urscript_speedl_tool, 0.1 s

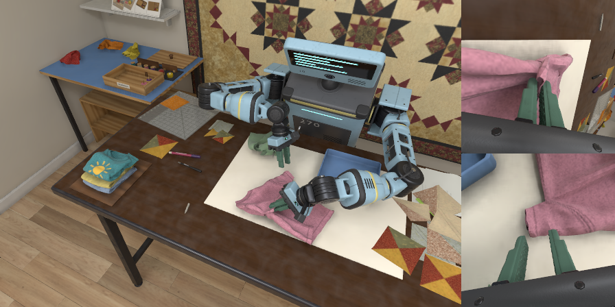R 203 834 852, 16 93 -34, -72 -12 -68, 29. L 141 845 643, -66 71 25, -57 -68 45, 5. Base. Camera 900, -1 68 74, 100 1 0

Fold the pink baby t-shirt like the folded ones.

speedl(in_tool([0.000, 0.000, 0.000, 0.00, 0.00, 0.00]), a=5) # right
rq_move(188) # right
speedl(in_tool([0.006, 0.042, -0.028, 0.00, -0.03, 0.59]), a=5) # left
rq_move(239) # left
set_base([0.000, 0.000, 0.00])
